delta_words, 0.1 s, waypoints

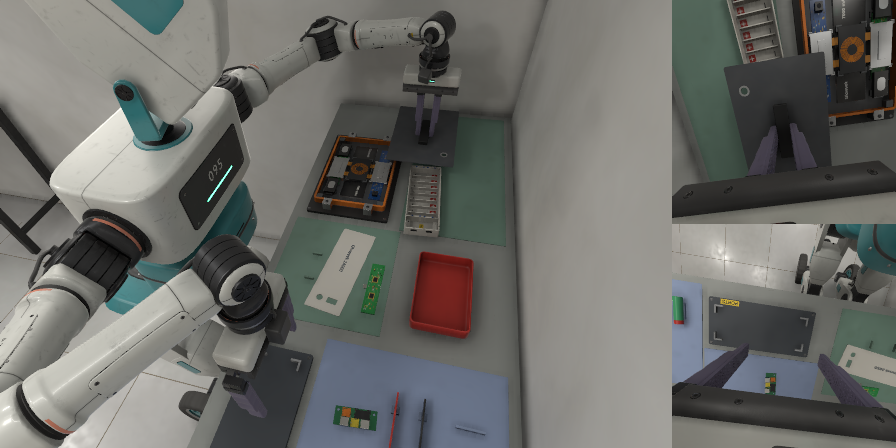R -137 612 255, 1 100 0, 25 0 97, 128. L 194 647 893, -1 100 -1, -97 -1 25, 23. Base. Camera 1519, -5 75 66, 100 6 0

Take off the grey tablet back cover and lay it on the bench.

R right 0 L right 24 down 4 away 11 tipright 1 close 23 B500500500
